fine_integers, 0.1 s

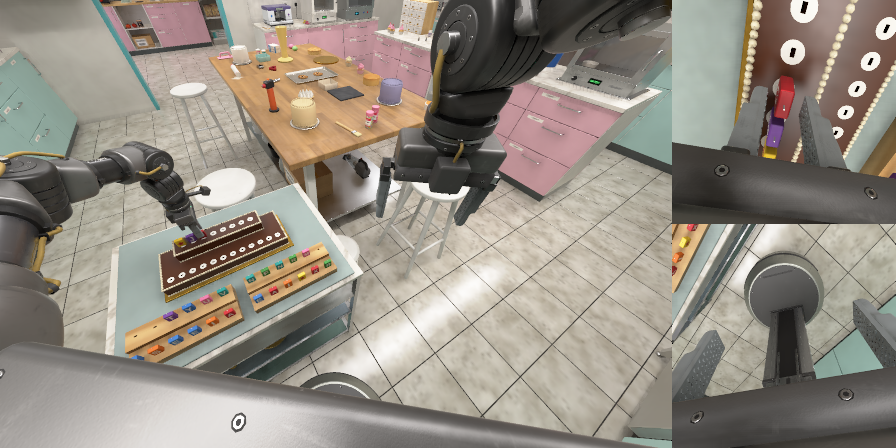R 378 -86 498, 0 0 -100, 0 -100 0, 110. L 541 548 139, 0 0 -100, -79 -62 0, 29. Camera 127 11 751, 64 9 -77, 13 -99 0
37772,-8606,49848,31414,-11,-17,11000,54074,54821,13943,28205,-13750,14,2888

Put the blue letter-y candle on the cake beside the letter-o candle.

37721,-8606,49856,31417,-26,-10,11000,51166,54041,16418,28204,-13759,-7,2889
